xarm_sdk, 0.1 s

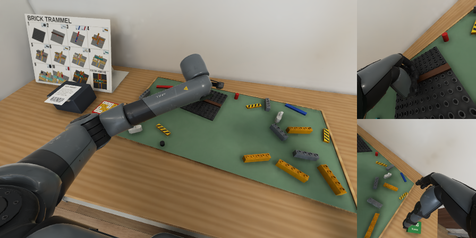R 482 -402 210, 0 0 -100, 100 0 0, 96, tips 17 -13 122, 29 106 123, 6 107 125, -18 107 121. L 664 52 18, 1 0 -100, -99 10 -1, 0, tips 15 -43 104, 24 -49 106, 6 -44 66, -13 -42 59. Base. Camera 127 19 455, 66 16 -73, 24 -97 0
right.set_servo_cartesian([482.4, -402.4, 210.1, -180.0, 0.0, 90.0])
right.set_gripper_position(850)
right.move_thumb(16.9, -12.7, 121.9)
right.move_index(29.1, 106.0, 123.5)
right.move_middle(5.6, 107.0, 124.6)
right.move_ring(-18.0, 106.8, 121.1)
left.set_servo_cartesian([663.9, 51.7, 17.5, -179.6, 0.2, -95.9])
left.set_gripper_position(0)
left.move_thumb(14.6, -42.5, 104.0)
left.move_index(24.1, -48.8, 106.2)
left.move_middle(5.6, -44.1, 65.7)
left.move_ring(-13.4, -42.0, 58.5)
base.move(0.0, 0.0, 0.0)

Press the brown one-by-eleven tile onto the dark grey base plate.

right.set_servo_cartesian([482.4, -402.1, 210.6, -180.0, 0.0, 90.0])
right.move_thumb(16.8, -12.7, 121.9)
left.set_servo_cartesian([668.6, 66.2, 34.3, -179.7, 0.2, -92.9])
left.set_gripper_position(57)
left.move_thumb(16.6, -29.5, 108.0)
left.move_index(25.1, -62.6, 108.5)
left.move_middle(5.6, -43.7, 73.9)
left.move_ring(-13.4, -40.0, 65.5)
base.move(0.1, 0.0, 0.0)
